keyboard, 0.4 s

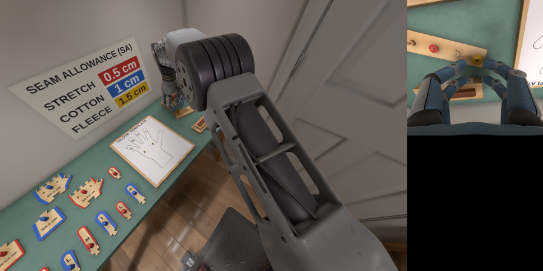R -143 507 552, 1 100 0, -68 0 -74, 31, tips 18 -23 146, 18 23 146, -18 23 147, -18 -24 146. Camera 573, 0 82 58, 100 0 0

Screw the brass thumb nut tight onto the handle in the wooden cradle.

> a2 f1 x1
